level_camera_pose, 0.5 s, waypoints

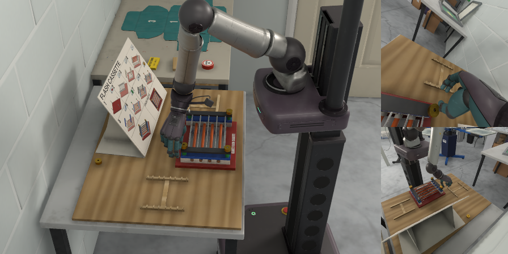R -62 1239 1399, 0 100 0, -35 0 -94, 27, tips 13 29 123, 24 71 125, 6 72 125, -10 40 66, -21 39 60. Base. Camera 1345, -1 63 78, 100 1 0
R484810600500600500465500406027t500500500i500500500m500500500r500500500l500500500 B500500500

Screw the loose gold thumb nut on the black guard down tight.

R489810604500600501466501406040t499487502l501500499
